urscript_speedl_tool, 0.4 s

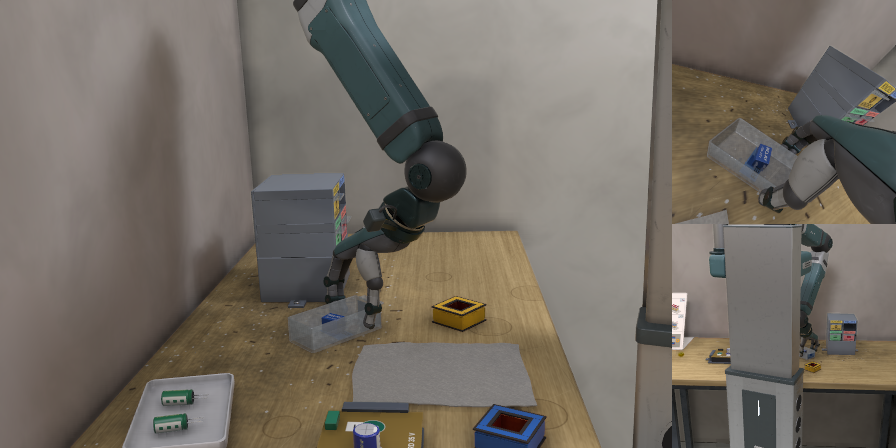R 1 361 940, -16 98 -12, -60 0 80, 54, tips 15 9 124, 22 78 126, 4 79 126. Base. Camera 386, -1 24 97, 100 6 0

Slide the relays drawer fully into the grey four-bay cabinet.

speedl(in_tool([0.000, -0.001, -0.005, 0.00, 0.00, 0.00]), a=5)
rq_move(151)
set_thumb([0.002, 0.007, 0.002])
set_index([-0.001, -0.003, 0.000])
set_middle([0.000, -0.003, -0.001])
set_base([0.000, 0.000, 0.000])
